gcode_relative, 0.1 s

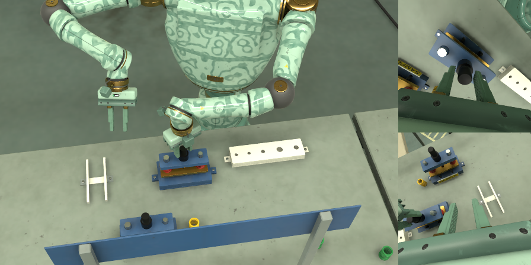R 476 -240 264, 57 10 -82, 17 -98 0, 30. L 450 -47 156, 0 1 -100, -71 71 1, 37. Base. Camera 1324 185 1528, -57 -12 -82, -20 98 0

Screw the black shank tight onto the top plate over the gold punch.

T2 G91 G1 X0.0 Y0.0 Z0.0 A0.0 B0.0 C0.4 S37.0
